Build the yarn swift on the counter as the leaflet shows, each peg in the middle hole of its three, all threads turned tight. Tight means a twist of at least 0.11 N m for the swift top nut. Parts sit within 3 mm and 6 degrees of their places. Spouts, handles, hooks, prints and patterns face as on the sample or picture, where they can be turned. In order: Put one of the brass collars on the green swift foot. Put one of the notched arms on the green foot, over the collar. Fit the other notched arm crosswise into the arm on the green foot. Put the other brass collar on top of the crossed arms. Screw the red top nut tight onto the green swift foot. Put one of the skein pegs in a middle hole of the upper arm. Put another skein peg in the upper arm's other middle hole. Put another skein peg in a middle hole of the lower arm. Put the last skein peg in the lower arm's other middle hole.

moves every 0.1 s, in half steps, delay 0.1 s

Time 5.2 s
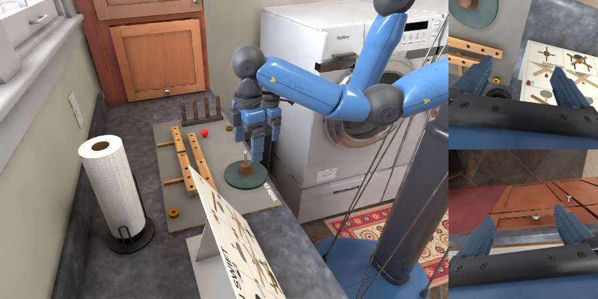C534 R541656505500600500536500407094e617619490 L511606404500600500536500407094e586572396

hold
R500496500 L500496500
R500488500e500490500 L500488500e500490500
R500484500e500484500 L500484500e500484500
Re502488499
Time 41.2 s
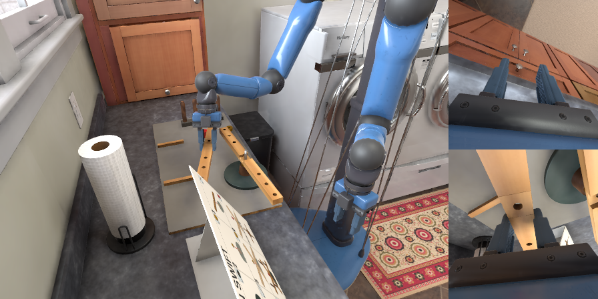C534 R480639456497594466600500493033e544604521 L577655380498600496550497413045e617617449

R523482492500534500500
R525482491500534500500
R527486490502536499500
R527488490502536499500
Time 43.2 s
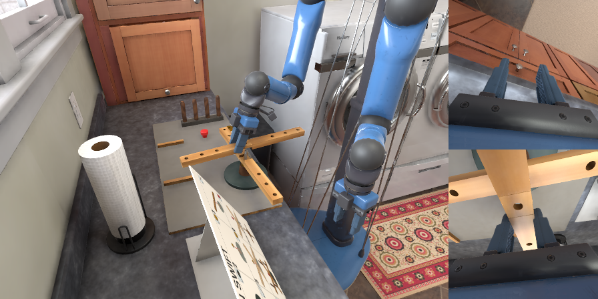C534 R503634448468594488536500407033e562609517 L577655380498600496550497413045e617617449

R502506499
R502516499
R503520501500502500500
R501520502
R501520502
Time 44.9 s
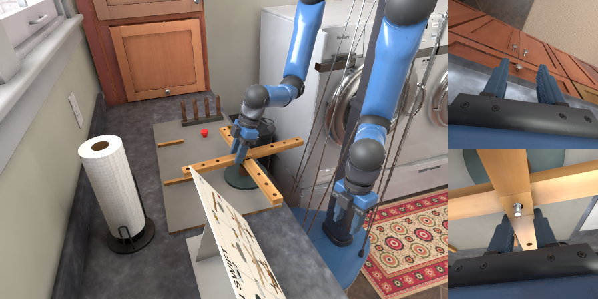C534 R503645448468594488535500406033e564610519 L577655380498600496550497413045e617617449

R501518502
R502510504
hold
hold
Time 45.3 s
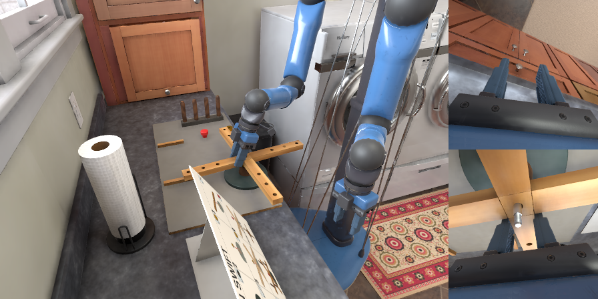C534 R503648448468594488535500406033e565611520 L577655380498600496550497413045e617617449

hold
hold
R500500500500500500513
hold
hold
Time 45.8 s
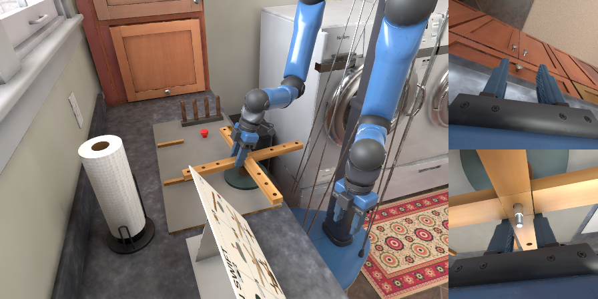C534 R503648448468594488535500406033e565611520 L577655380498600496550497413045e617617449

hold
hold
hold
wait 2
R500482500
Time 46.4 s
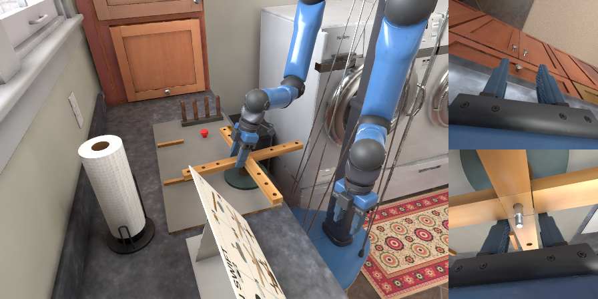C534 R503649448468594488535500406046e565611520 L577655380498600496550497413045e617617449

R497464504500498500500
R489454526502488499500
R478454552503478496500
R467468579502472495500 L501498502
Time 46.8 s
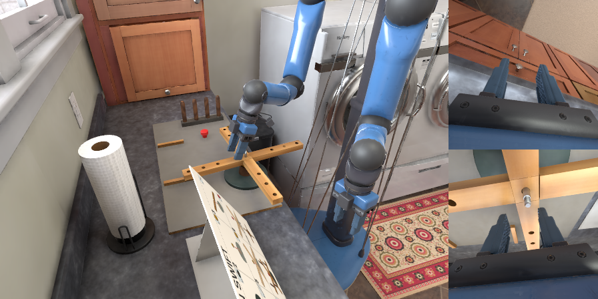C534 R502641452469594486541500409046e564611521 L577655380498600496550497413045e617617449

R459484594502468495500
R458496599504466495500
R458500599504464495500
R458502599504464495500
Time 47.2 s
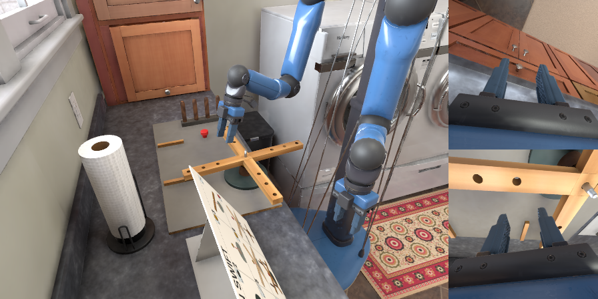C534 R493638472477596482562500422046e562613529 L577655380498600496550497413045e617617449

R458504599505466497500
R458506599505466497500
R457508602505466497500
R457508602505466497500
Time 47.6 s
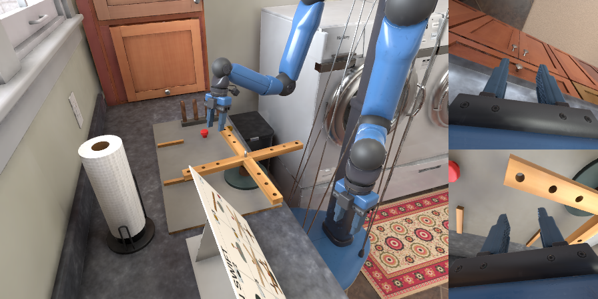C534 R485638491484597479578500438046e560613537 L577655380498600496550498413045e617617449

R458510599506464499500
R456510600506464499500
R458512599508466498500
R459514594506468499500
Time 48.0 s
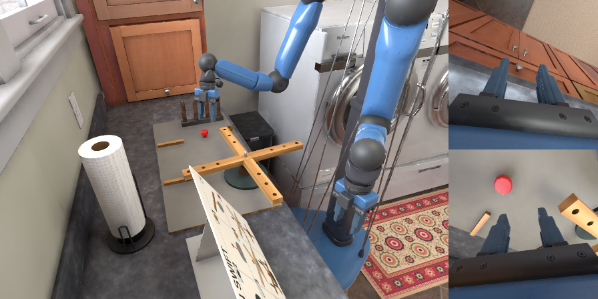C534 R474641516492598480593500464046e553612542 L577655380498600496550497413045e617617449

R464518585506470499500
R475520563504476500500
R484520538504484500500
R493514517
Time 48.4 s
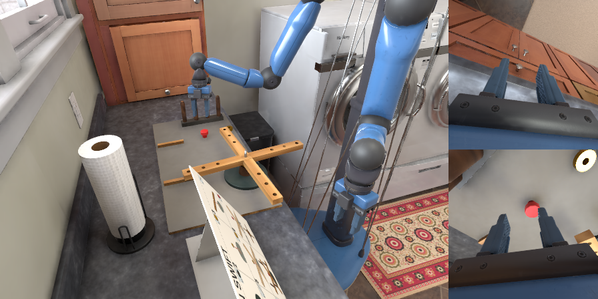C534 R468645533497598482599500484046e546609546 L577655380498600496550497413045e617617449

R497504504501498502500
hold
hold
B499500500
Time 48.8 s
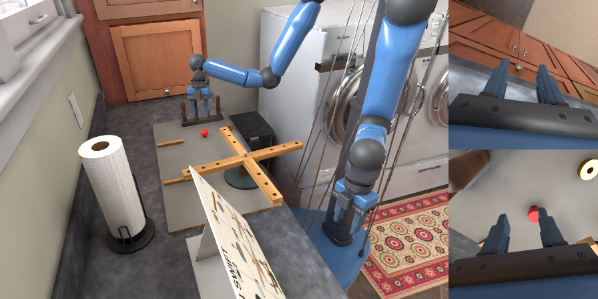C534 R467646534497598483599500486046e546609547 L577655380498600496550497413045e617617449

B492503499
B479508498
B464512498
B455515497
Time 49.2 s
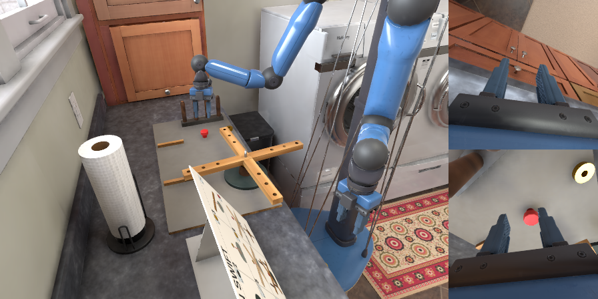C534 R471648534498598483599499485046e550609547 L581655380499600496550497413045e621617449

B452517497
B454517496
B463513497
B477508498
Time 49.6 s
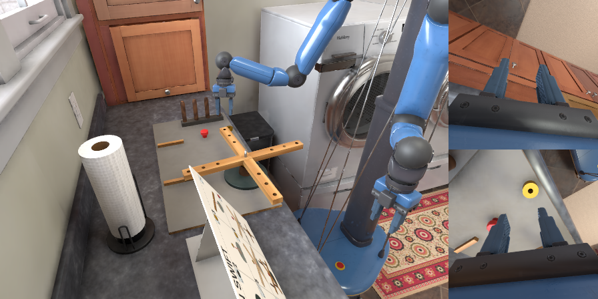C534 R494645535496598483599501484046e572609547 L603655379497600496549498413045e642617448

hold
hold
hold
hold
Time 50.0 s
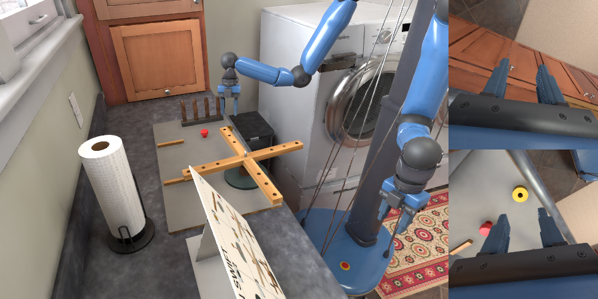C534 R500646535496598483599501484046e578609547 L608655379497600496549498413045e648617448

hold
hold
hold
hold
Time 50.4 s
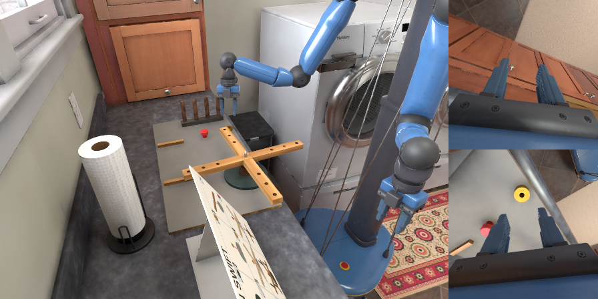C534 R499646535497598483599500484046e578609547 L607655379497600496549497413045e648617448

hold
hold
R498510501
R503518501
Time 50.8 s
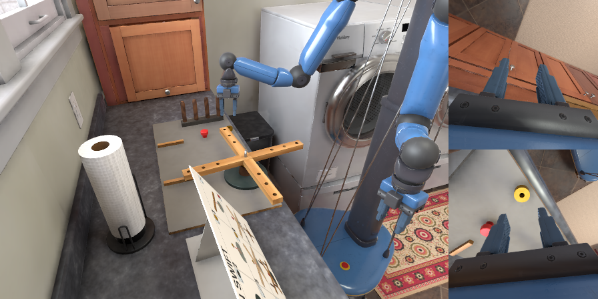C534 R499647535497598483599500484046e578609547 L607655379498600496549497413045e648617448

R503530501
R500538500
R498536501
R498528501
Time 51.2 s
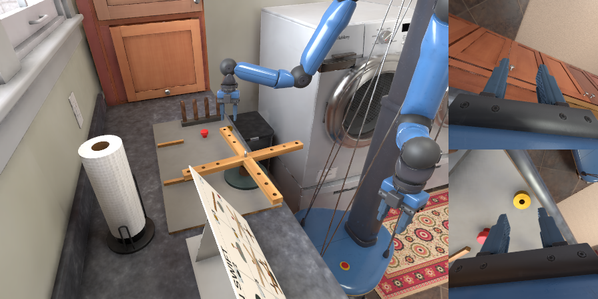C534 R499654535497598483599500484046e579610547 L607655379497600496549497413045e648617448

R498514501
hold
hold
hold
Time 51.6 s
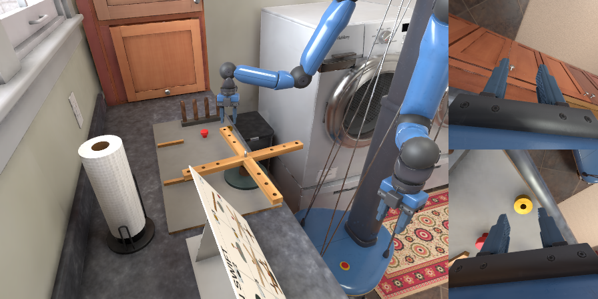C534 R498657535497598483599500484046e579610547 L607655379498600496549497413045e648617448

hold
R499510498
R501520497
R502528499
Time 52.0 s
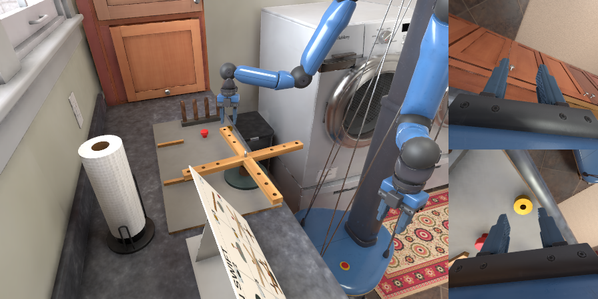C534 R499658535497598483599500484046e579610547 L607655379498600496549497413045e648617448

R502532499
R503530501
R503522501
R500512500
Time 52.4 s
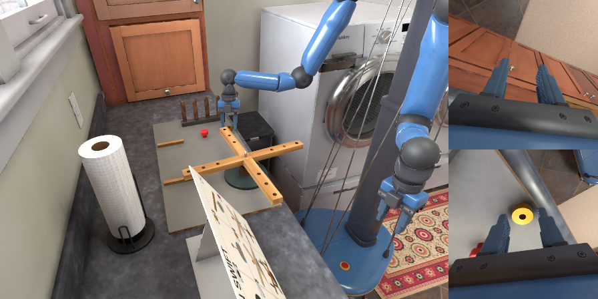C534 R499664535497598483599500484046e580610547 L607655379498600496549497413045e648617448

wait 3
R500498500500500500460
R500500500500500500460
R500500500500500500460
hold
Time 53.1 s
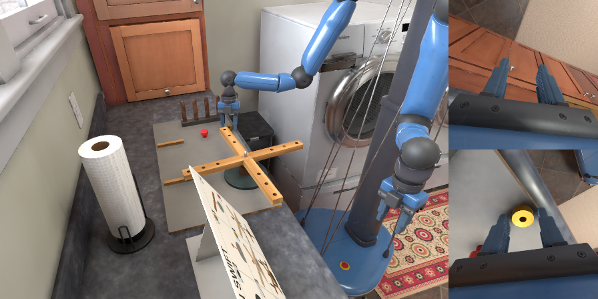C534 R499665535497598483599500484046e580610547 L607655379498600496549497413045e648617448

hold
R501498502500500500468
hold
hold
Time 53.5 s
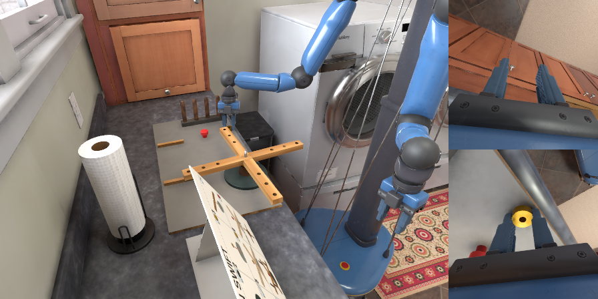C534 R499666535497598483599500484029e580610547 L607655379498600496549497413045e648617448

hold
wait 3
R501482497
R500462496
R501440486
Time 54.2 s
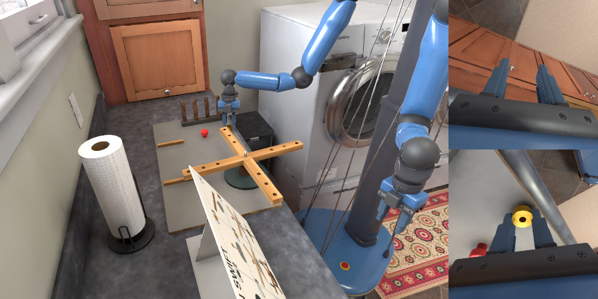C534 R499663535497598483599500484029e580610547 L607655379498600496549497413045e648617448

R505424468
R510424442
R513432423
R516446410
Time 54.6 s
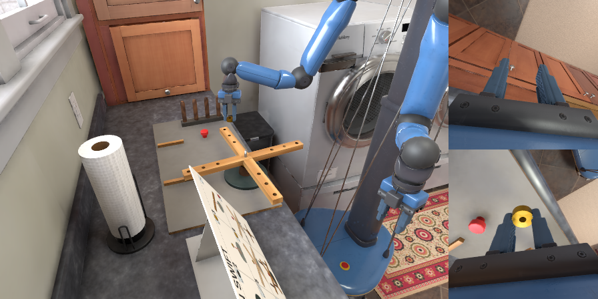C534 R500648525497598483599501484029e579610544 L607655379498600496549497413045e648617448

R516458403
R516466398499500498500
R516472398
R517476396
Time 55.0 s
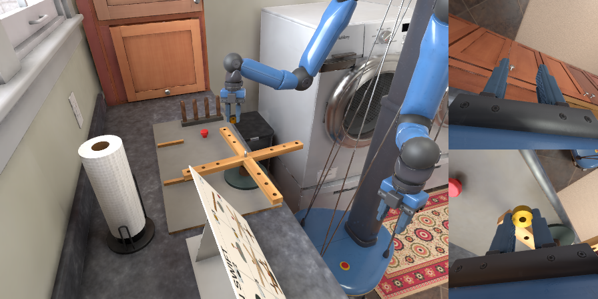C534 R504639504497599483599500484029e578608537 L607655379498600496549497413045e648617448

R517478396
R517482396
R516486394
R518488393
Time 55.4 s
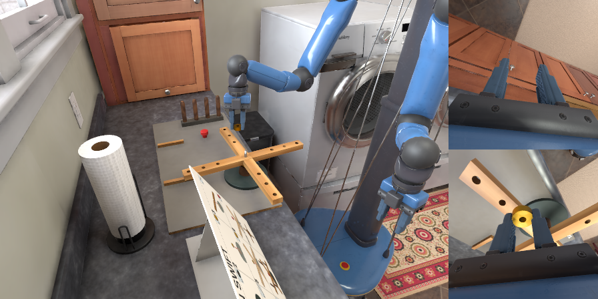C534 R508635481498599483599500484029e575605527 L607655379498600496549497413045e648617448

R517490396
R516494403
R517498412
R512504433
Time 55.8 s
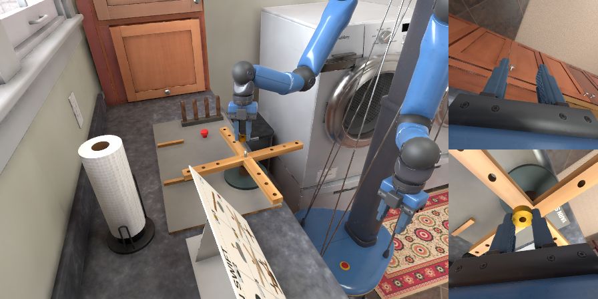C534 R511633458498599483599500484029e573600516 L607655379498600496549497413045e648617448

R508508455
R505506479
hold
hold
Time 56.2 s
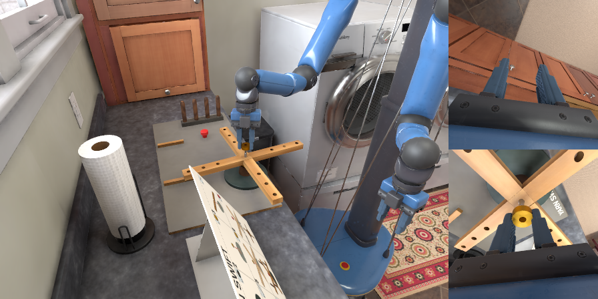C534 R513635450497598483599500484029e572597510 L607655379498600496549497413045e648617448

hold
hold
hold
R500500500
hold
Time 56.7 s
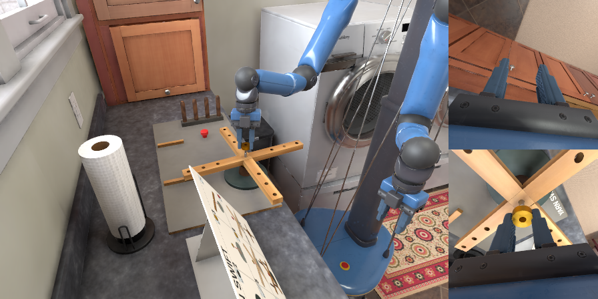C534 R513635450498598483599500484029e573598511 L607655379498600496549497413045e648617448

hold
hold
R502504499
R502510499502500499500
R500514500
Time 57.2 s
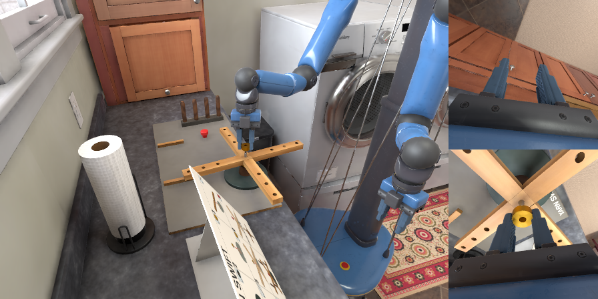C534 R513636450498598483599500484029e573598511 L607655379498600496549497413045e648617448

R500516500
R500516500
R501518502
R501518502
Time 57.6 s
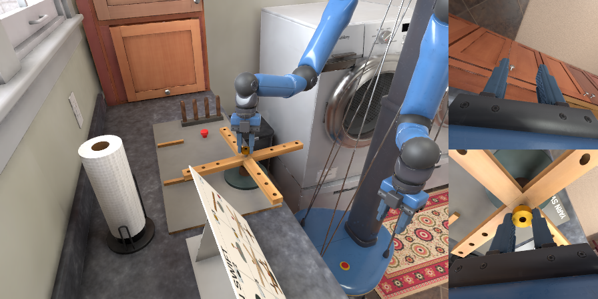C534 R513639450498599483599499484029e573598511 L607655379498600496549497413045e648617448

R500516500
R500514500
R500512500
R500508500
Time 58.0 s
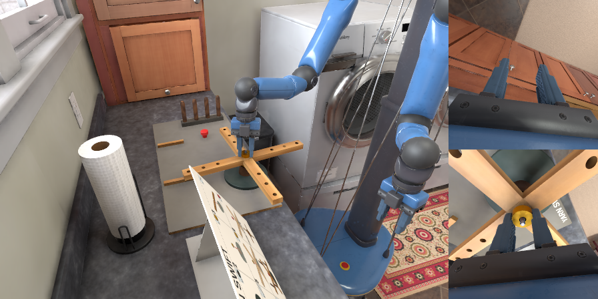C534 R513643450498599483599499484029e573598511 L607655379498600496549497413045e648617448

hold
hold
R503500501500500500519
hold
R500500500
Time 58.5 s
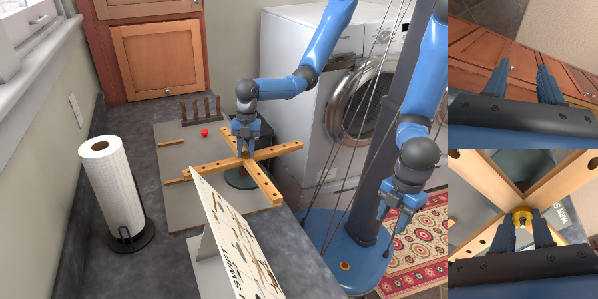C534 R513644450498599483599500484029e574599511 L607655379498600496549497413045e648617448

hold
hold
hold
hold
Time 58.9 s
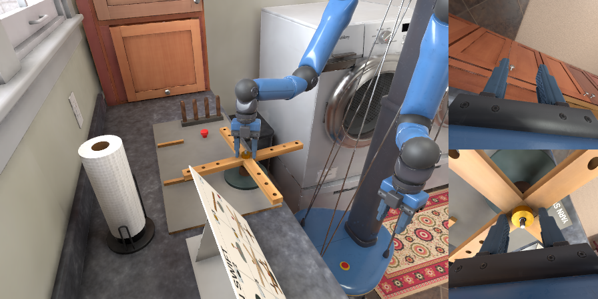C534 R513644450498599483599499484048e574599511 L607655379498600496549497413045e648617448

hold
R500482500
R499464503500498500500
R490446519502488499500
R479438541504478500500
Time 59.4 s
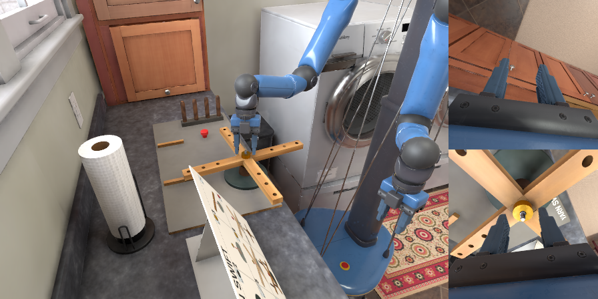C534 R512639450498599483599499486048e573598511 L607655379498600496549497413045e648617448

R463450567504470500500
R452472584504466500500
R447492592504466500500
R446502594507466501500
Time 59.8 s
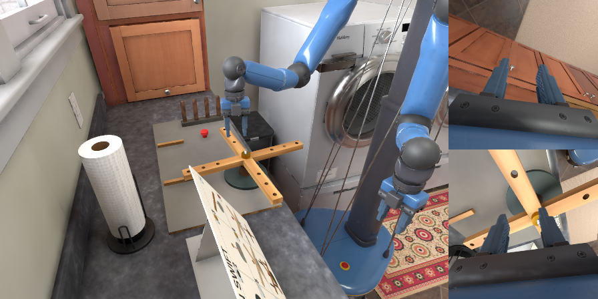C534 R504630466501599486600500509048e567596515 L607655379497600496549497413045e648617448

R447508596507466501500
R446512594505466502500
R447518592505466502500
R447522592506466503500
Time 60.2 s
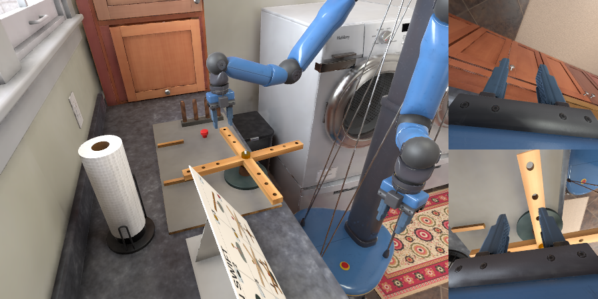C534 R492632487504600491594499534048e561595522 L607655379497600496549497413045e648617448

R447526592505466504500
R447528592505466504500
R448534589505466504500
R452542584505466504500
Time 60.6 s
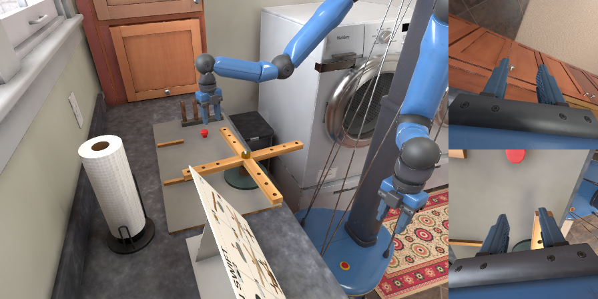C534 R481637504503600495584500554048e555592530 L607655379497600496549497413045e648617448

R457552573505468504500
R466560556505472504500
R479554534503478505500
R491540514502484504500
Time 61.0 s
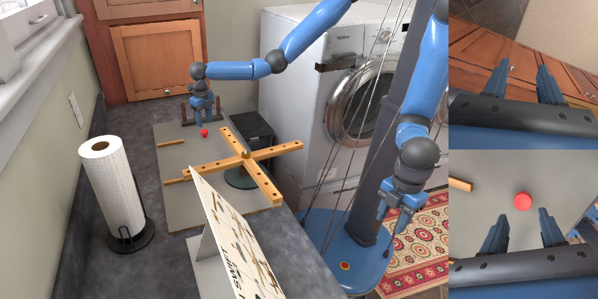C534 R472650521501600499567500574048e550588535 L607655379498600496549497413045e648617448

R497522504
hold
hold
hold
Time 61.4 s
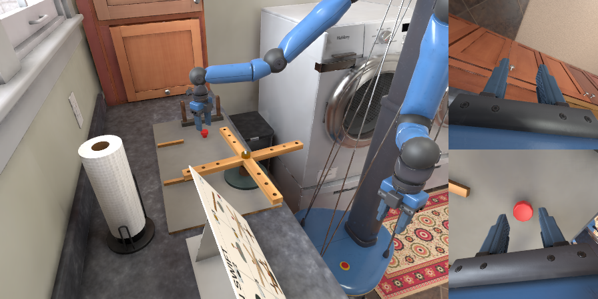C534 R471654522500600500563500577048e549587536 L607655379498600496549497413045e648617448

R500510500
R500520500
R500528500
R500534500
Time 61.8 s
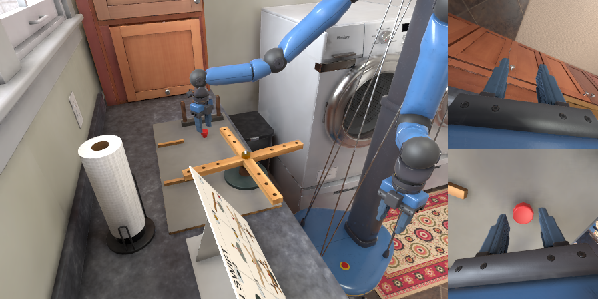C534 R471657522500600500563500577048e549587536 L607655379498600496549497413045e648617448

R502532499
R502524499
R500512500
hold
